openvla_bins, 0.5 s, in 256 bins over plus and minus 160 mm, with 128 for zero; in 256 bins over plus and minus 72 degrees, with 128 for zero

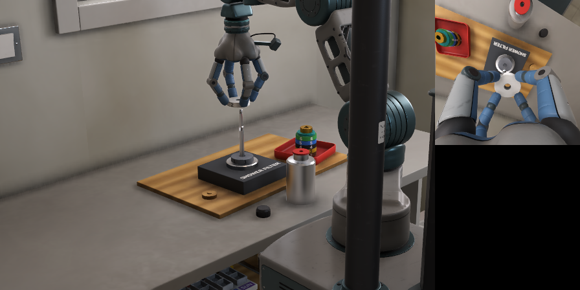R 50 -116 1749, 3 94 33, -94 14 -31, 48, tips 0 -33 156, 34 0 157, 0 34 157, -33 0 157. Base. Camera 702, -3 -94 -33

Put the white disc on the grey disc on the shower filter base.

131 128 133 128 127 127 54 128 128 128 128 128 128 128 128 128 128 128 128 128 128 128
